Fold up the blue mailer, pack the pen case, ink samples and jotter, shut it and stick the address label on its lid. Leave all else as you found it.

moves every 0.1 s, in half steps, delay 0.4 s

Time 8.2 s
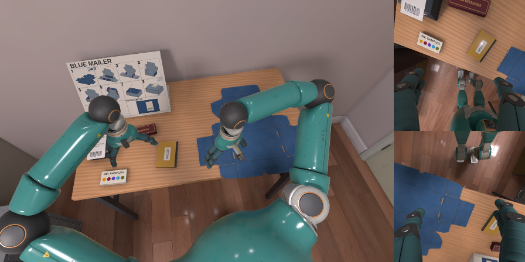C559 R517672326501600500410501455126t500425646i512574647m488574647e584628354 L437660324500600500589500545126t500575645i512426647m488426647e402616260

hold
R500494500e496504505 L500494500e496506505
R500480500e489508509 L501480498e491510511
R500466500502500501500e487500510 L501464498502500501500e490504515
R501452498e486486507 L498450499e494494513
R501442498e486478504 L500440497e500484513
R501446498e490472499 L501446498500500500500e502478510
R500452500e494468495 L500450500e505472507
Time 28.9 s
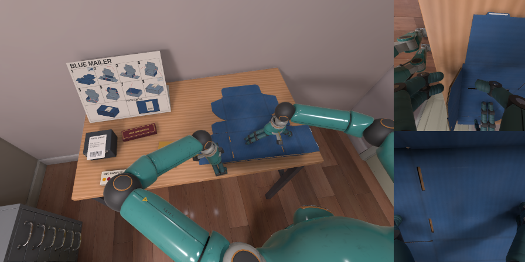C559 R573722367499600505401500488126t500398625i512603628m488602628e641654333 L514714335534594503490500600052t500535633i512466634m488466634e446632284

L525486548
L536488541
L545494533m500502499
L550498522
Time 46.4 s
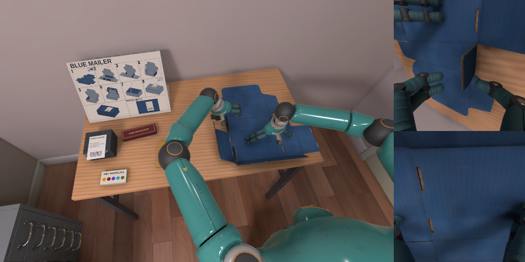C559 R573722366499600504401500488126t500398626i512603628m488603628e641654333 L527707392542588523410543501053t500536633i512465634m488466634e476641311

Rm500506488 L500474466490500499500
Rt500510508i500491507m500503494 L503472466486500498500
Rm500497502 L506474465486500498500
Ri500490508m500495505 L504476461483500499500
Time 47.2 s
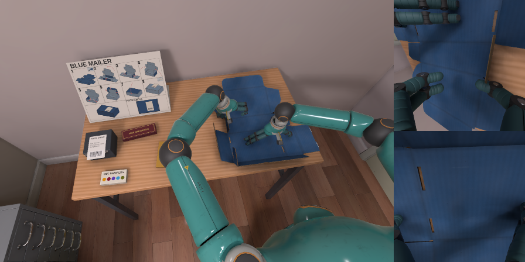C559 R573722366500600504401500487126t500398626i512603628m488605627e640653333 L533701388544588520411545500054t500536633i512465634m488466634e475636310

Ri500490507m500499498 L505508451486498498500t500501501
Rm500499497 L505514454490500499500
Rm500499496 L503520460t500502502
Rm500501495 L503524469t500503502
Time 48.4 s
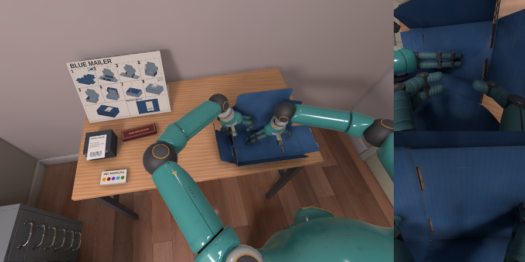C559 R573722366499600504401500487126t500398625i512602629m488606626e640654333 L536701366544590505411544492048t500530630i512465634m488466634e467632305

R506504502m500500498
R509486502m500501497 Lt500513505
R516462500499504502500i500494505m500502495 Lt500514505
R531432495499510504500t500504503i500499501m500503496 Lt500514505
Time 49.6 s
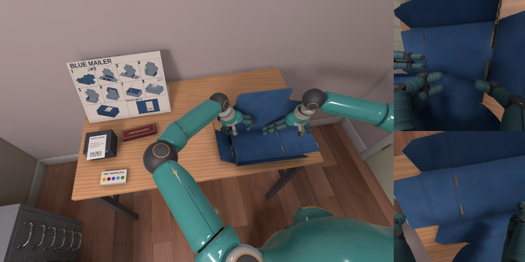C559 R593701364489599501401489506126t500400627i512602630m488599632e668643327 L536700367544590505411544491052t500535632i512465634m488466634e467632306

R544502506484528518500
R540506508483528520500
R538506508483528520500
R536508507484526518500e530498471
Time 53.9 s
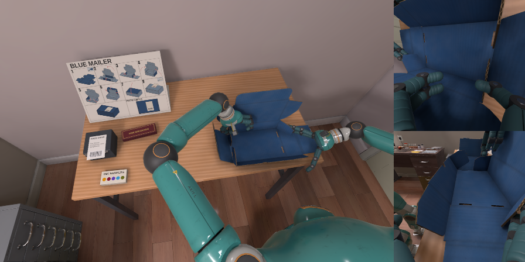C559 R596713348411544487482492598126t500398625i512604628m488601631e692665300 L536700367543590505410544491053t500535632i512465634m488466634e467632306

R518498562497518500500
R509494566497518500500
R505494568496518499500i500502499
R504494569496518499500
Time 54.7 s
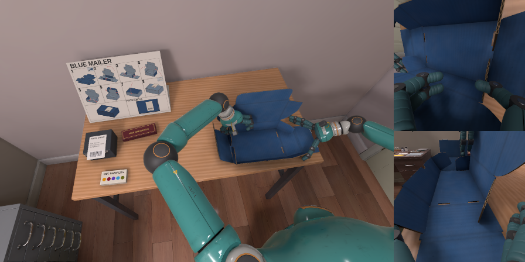C559 R599712363410544501499495600126t500398625i512602629m488599632e690665302 L536700367543590505410544491053t500535631i512465634m488466634e467632306

R450496512498524499500
R487504494500514500500
R534506482500504500500
R548512465500498500500t500501501
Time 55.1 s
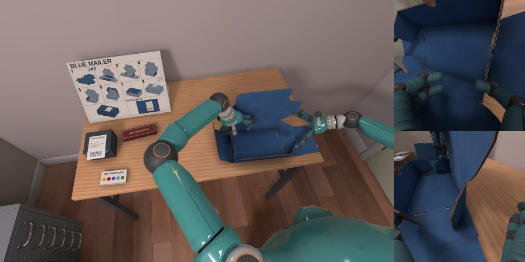C559 R595710376411543516516496599126t500398625i512601629m488599632e687665306 L536700367543590505410544491052t500535631i512465634m488466634e467632306

R536514452500496500500
R514516438504496498500
R493514431507498498500t500500499
R474512438506500500500e517490483
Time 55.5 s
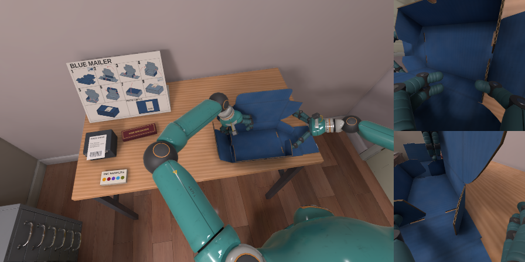C559 R596711372413544522523497597126t500398625i512601629m488599632e691663303 L536700367543590505410544491052t500535631i512465634m488466634e467632306

R461510456504500501500
R459506489503496500500t500499499
R462502517501490498500
R466502531498480499500
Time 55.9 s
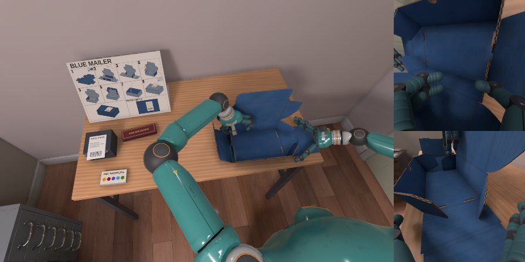C559 R596713358413543523522492597126t500399626i512601629m488599632e697662296 L536700367543590505410544491052t500535631i512465634m488466634e467632306

R467502532498474499500 Lt500511504
R466500521500470500500
R464498509500468500500
R476498503500480500500
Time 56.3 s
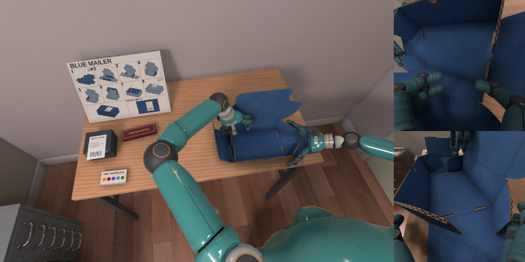C559 R588714358412543519517491598126t500399626i512601629m488599632e694663299 L536700367543590505410544491052t500535631i512465634m488466634e467632306

hold
R499502502
Rm500504494
Rt500504504i500495503
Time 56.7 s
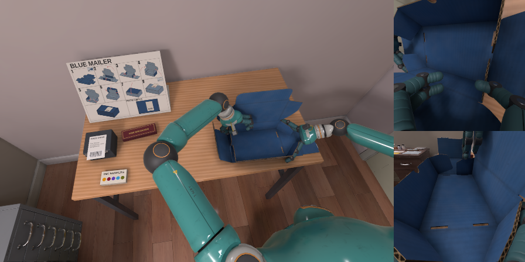C559 R581713361410543499495491599126t500399626i512601629m488599632e684668308 L536700367543590505410544491052t500535631i512465634m488466634e467632306

R497500503496500499500t500511511i500487509m500504496
R499496504493498499500t500499500i500487508
R498494506493500499500t500500499i500501499m500501498
R495494506493500499500t500500499i500504498m500499500
R496496505490500499500t500503502i500505497m500500499 Lt500510504
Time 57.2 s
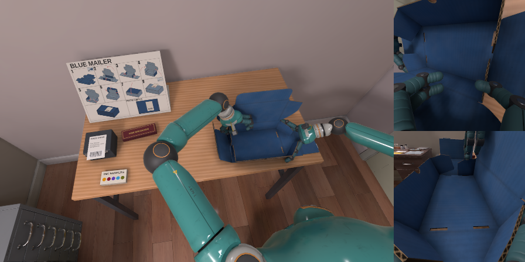C559 R581713360410543499494491599126t500400627i512598631m488600632e683669309 L536700367543590505410544491052t500535631i512465634m488466634e467632306

R498496506t500504503i500498501m500499499
R499498504496500499500m500501498
Rm500502497
Lt500509504
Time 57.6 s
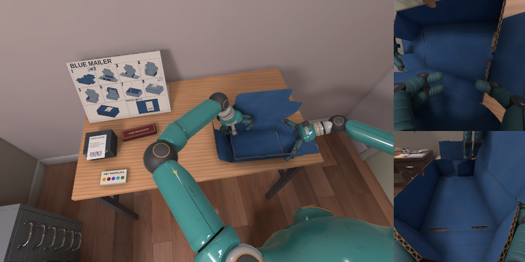C559 R581712361410544496494497600126t500402629i512596633m488597634e682668310 L536700367543590505410544491053t500535631i512465634m488466634e467632306

Rm500503496
Rm500502496
hold
Rt500502502m500501498
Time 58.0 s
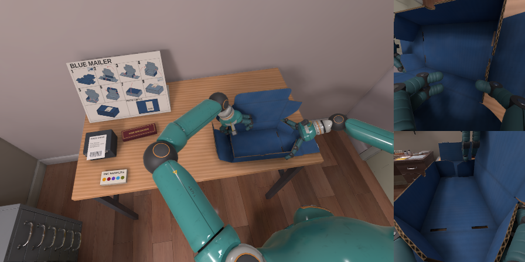C559 R581711361410544495494499600126t500404630i512593634m488595636e681667311 L535700367543590505410543491053t500535631i512465634m488466634e467632306

Ri500499501m500501499
Rt500503502i500498501m500499500 Lt500508504
Rt500503502
hold
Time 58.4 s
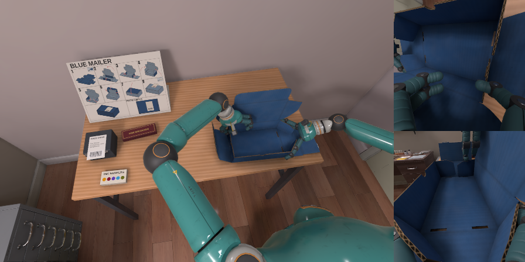C559 R581711361410544494493499600126t500404630i512593634m488595634e681667311 L535700367543590505410543491053t500535631i512465634m488466634e467632306

Rt500504503i500498501m500498501
hold
Ri500498501 Lt500508504
Rt500504503i500498501m500498501
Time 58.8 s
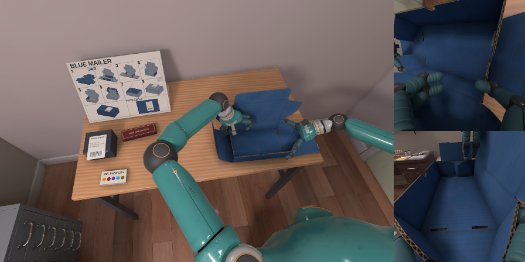C559 R581711361410544494493499600126t500405631i512591635m488594634e681667311 L535700367543590505410543491053t500535631i512465634m488466634e467632306

hold
hold
Ri500499501m500499501
R500502503t500504503i500498501m500498501
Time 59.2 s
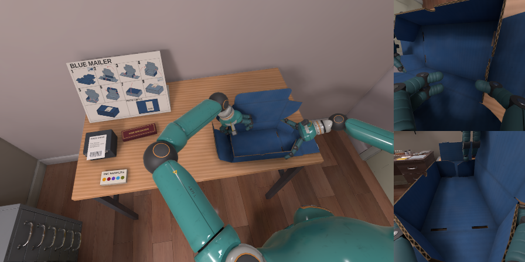C559 R581711361410544494493499600126t500407633i512589636m488593635e681667311 L535700367543590505410543491053t500535631i512465634m488466634e467632306

R502502504 Lt500507504
Rt500504503i500498501
Rt500504503
Ri500498501m500499500 Lt500508504
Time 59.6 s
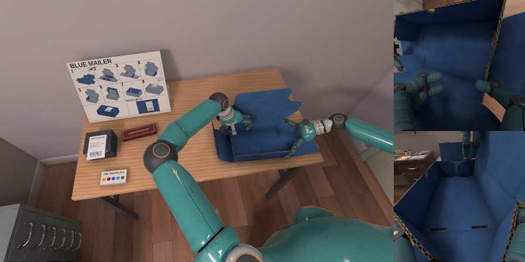C559 R581711361410544494493499600126t500407633i512589637m488591635e681667311 L535700367543590505410543491053t500535631i512465634m488466634e467632306

hold
Ri500498501
Rt500503502
R500502503m500500501
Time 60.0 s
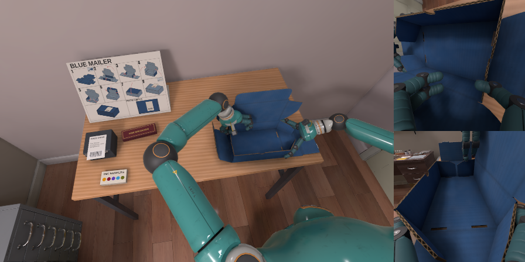C559 R582711361410544494493499600126t500410635i512587638m488589636e681667310 L535700367543590505410543491052t500534631i512465634m488466634e467632306

R503502503
Rt500503502
Rt500504502i500498502m500498501
Rt500504503i500497503m500497502
Rt500505503i500496503m500496502 Lt500509504
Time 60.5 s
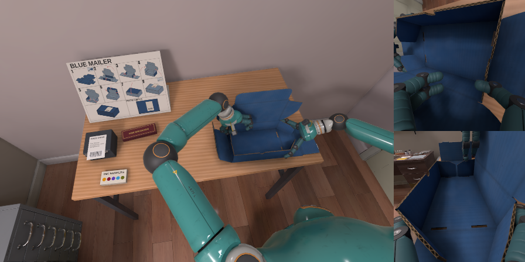C559 R582711361410544494493499600126t500410636i512586638m488589636e681667310 L535700367543590505410543491052t500534631i512465634m488466634e467632306

Rt500505503i500494503m500496502
R499500502t500507504i500492504m500495502
Rt500507504
L498518499
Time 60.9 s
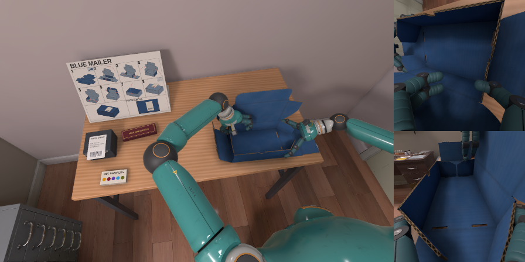C559 R582711361410544495494499600126t500412637i512586639m488588638e682667310 L535700367543590505410543491052t500534632i512465634m488466634e467632306

L496508499498504496500
L491486495t500509503e491492492
Ri500494503 L485460493e485476487
L476430488500502494500t500502500e475466476
L464416480t500495498e466462466
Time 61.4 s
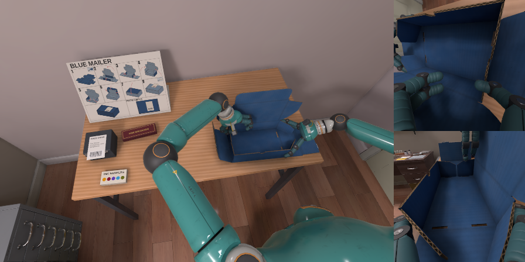C559 R583711361410544495494499600126t500413638i512585640m488583640e682667310 L536700367543590504410544492053t500535632i512465634m488466634e467632306

L439432476500500494500t500493498e454474455
Rt500506503m500497502 L410468473501500493500e443492443
L393490474501500490500e441502437
L389496476501500490500e448506440
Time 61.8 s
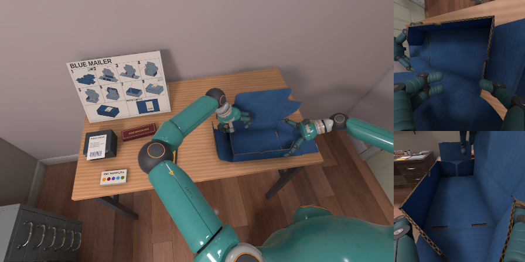C559 R582711362410544495494499600126t500413638i512585640m488584640e682667310 L531689365545589503411545493059t500542635i512465634m488466634e462624301

L394518483503502490500e456518444
L400536491510502488500e463524450
L416562502517502486500e471536460
Rt500505503m500496502 L434584512524500484500e478550471
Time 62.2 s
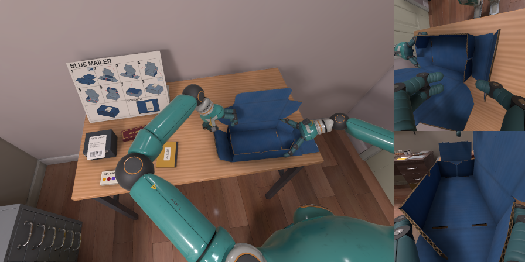C559 R582711362410544495494499600126t500413638i512585639m488584640e682667310 L515681360550587504414550493054t500536633i512465634m488466634e453623291

R500504500 L460568513519500490500
L484528507
L500504503503500500500
hold
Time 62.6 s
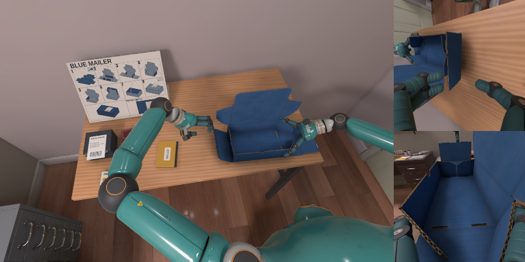C559 R582711362410544495494499600126t500414638i512585639m488584640e682667310 L494688358558581510419558498053t500536633i512465634m488466634e444629280

Rm500495502
Lt500502503i500498503m500497503
Lt500511509i500487509m500487509
Lt500525513i500473513m500473513
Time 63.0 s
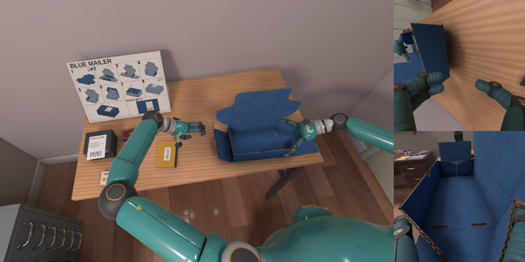C559 R582711362410544495494499600126t500413638i512585640m488583640e682667310 L489697360562577517422562504053t500536633i512465634m488466634e443634278

Lt500534509i500468509m500468509
Lt500523505i500475504m500474504
Lt500512500i500487500
Lt500506499m500495500
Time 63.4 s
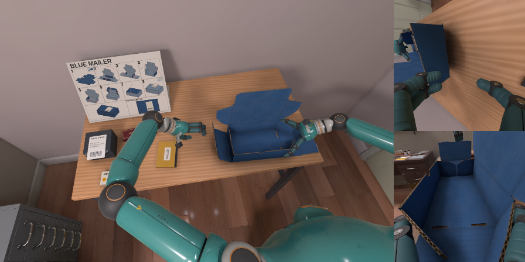C559 R582711362410544495494500600126t500413638i512585640m488583640e682667310 L489697360562577517422562504069t500543639i512457640m488457640e443634278

hold
Lt500501500i500503500m500501500
Lt500496500i500505500m500503500
Lt500491503i500514504m500512504
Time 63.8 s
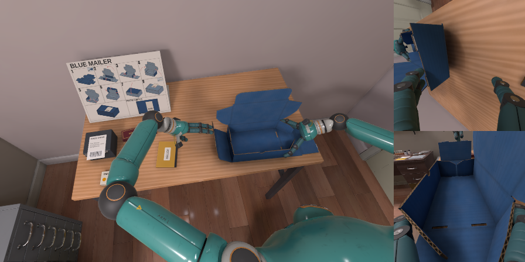C559 R582711362410544495494500600126t500413638i512585640m488583640e682667310 L489697360562577517422562504126t500571646i512427647m488426647e443634278

Rt500505503m500495503 Lt500492502i500515503m500513503
Lt500491502i500515503m500512503
Li500510501m500508501
Lt500494501i500508500m500508500
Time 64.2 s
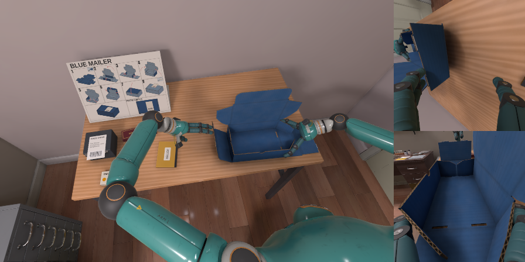C559 R582711362410544495494500600126t500413638i512585640m488583640e682667310 L489697360562577517422562504125t500571646i512431647m488428647e443634278

Lt500494500i500507499m500507500
Rt500506503m500494503 Lt500493500i500506499m500507500
Lt500493500i500506499m500507499
Lt500493499i500506498m500506499
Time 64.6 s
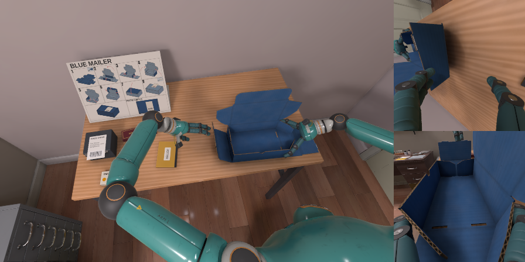C559 R582711362410544495494500600126t500412637i512584640m488583641e682667310 L489697360562577517422562504100t500562648i512447650m488442650e443634278

Lt500492499i500506498m500506499
Lt500491498i500506498m500506498
Lt500491498m500506498
Lt500492498m500506498
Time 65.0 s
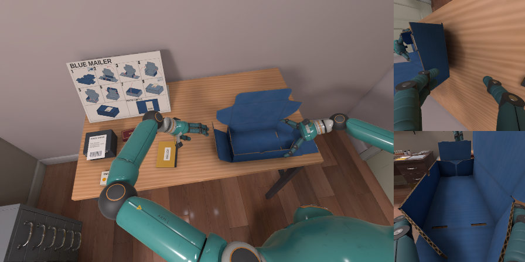C559 R582711362410544495494500600126t500413637i512584640m488583641e682667310 L489697360562577517422562504082t500553649i512456649m488452650e443634278

Lm500504499
L501498498i500501500m500503499
hold
hold
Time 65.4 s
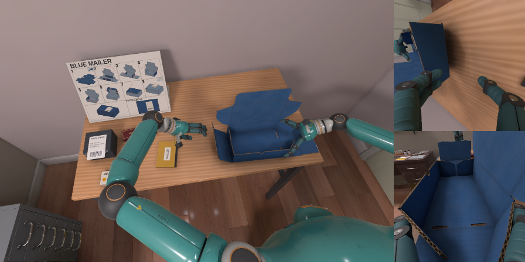C559 R582711362410544495494500600126t500413637i512584640m488583641e682667310 L489697360562577517422562504066t500543647i512461647m488459648e443634278

hold
L513514503504500498500
L532524506507498495500
L553512506505500494500
L569492509502500494500
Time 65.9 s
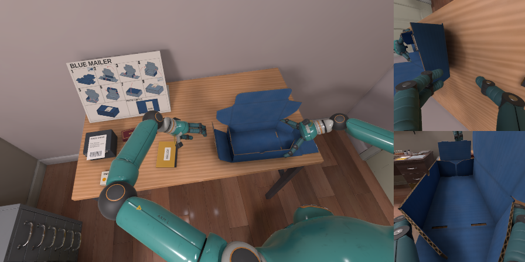C559 R582711362410544495494500600126t500413637i512584640m488583641e682667310 L489697360562577517422562504060t500539646i512462647m488462647e443634278

L579484509501502493500e513498522
L580484508501502493500e515496526
L580486508i500500499e516494524
L581488506499498504500e521486531
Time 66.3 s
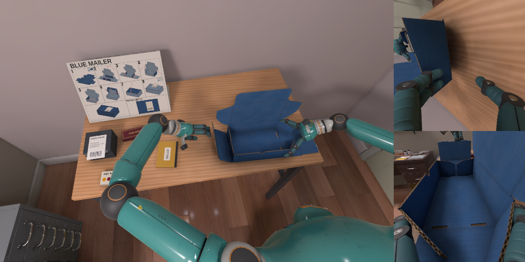C559 R582711362410544495494500600126t500413637i512584640m488583641e682667310 L495699361564575520423564505060t500539646i512462647m488462647e443636279

L579498507500496513500e530478542
L573516504497496521500i500497500
L557524504498496527500i500496501
L540530500497494531500i500495502
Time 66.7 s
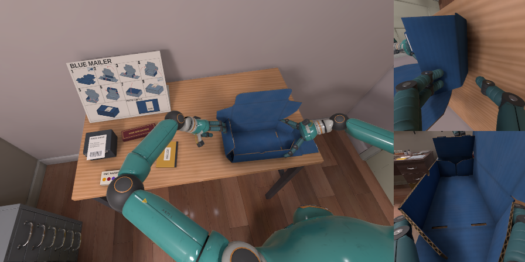C559 R582711362410544495494499600126t500413637i512584640m488583641e682667310 L513696363567572520426567506060t500539646i512463647m488462647e446636284

L523532498497492534500t500499500
L513532498497494534500t500498500i500499502
L506522500497496521500t500496500i500504501
Lt500495500i500507500
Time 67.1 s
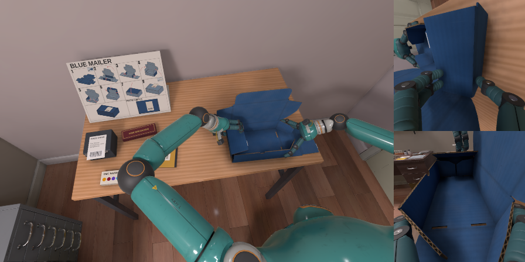C559 R583712362410544495494499600126t500413637i512584640m488583641e682667310 L527699364555581520417555504060t500539646i512462646m488462647e454630293

Ri500496503m500494503 Lt500494499i500510498
Lt500493499
L501504498
Lt500499500i500501499
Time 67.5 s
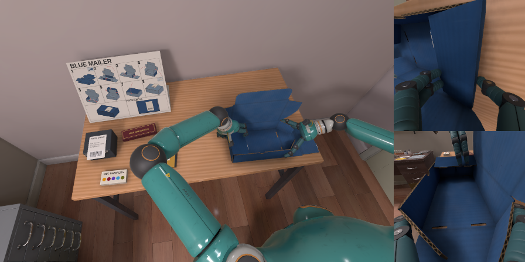C559 R583712362410544495494499600126t500412637i512584640m488583641e682667310 L530704364535591521407536499062t500540646i512459648m488462647e461625300

hold
Rt500504503i500496502m500496502 L501504498500500500500t500500501i500500499m500505500
Rt500501500i500499500m500499500 L503508500502500504500
Rt500499499i500501499m500501499 L503514500504498511500m500505500
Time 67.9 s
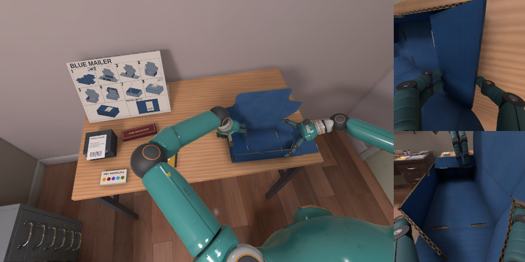C559 R583711362410544495494499600126t500412637i512585640m488582641e682667310 L530704364534592521406535499060t500539645i512462647m488462647e462625300

Rt500498498i500503498m500503498 L503518497510496516500t500500499m500505500e519478511
Rt500497498i500503498m500504498 L500520494517496520500i500500501m500505500e518476510
Rt500497497i500503498m500503497 L498516493520496520500t500494499i500505500m500504499
Rt500498498m500502498 L498516493518494516500i500505500
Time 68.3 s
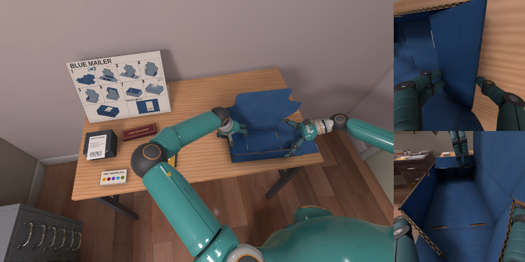C559 R583711362410544495494499600126t500412637i512586640m488583641e682667310 L530705364533592522406534499060t500540646i512461646m488465647e462625301

L497508495520494514500t500493500i500505500m500503500
L494510495520494514500t500495500i500505500m500503500
Rt500498499i500501499m500502499 L495510496518494513500t500495500i500505500m500504500
Rt500502502i500499501m500499501 L497510495519496511500t500496500i500506500m500504500
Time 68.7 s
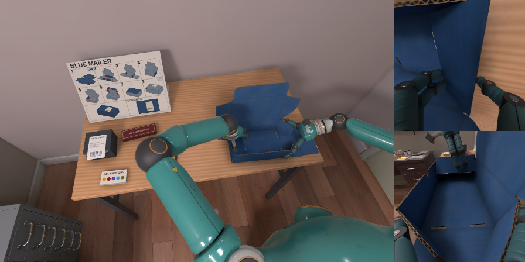C559 R582712362410544495494500600126t500408634i512591636m488586638e682667310 L530709363520593532402521499056t500539645i512462646m488470647e466621303

Rt500506504i500496502m500496502 L495508493519496511500t500496500i500506500m500504500
R497500500t500508505i500495503m500495503 L495506493519494511500t500496499i500506499m500504499
Rt500506503 L497508495519492511500t500496499i500506499m500504499
Rt500503502i500496502 L497508495521494510500t500496499m500504499
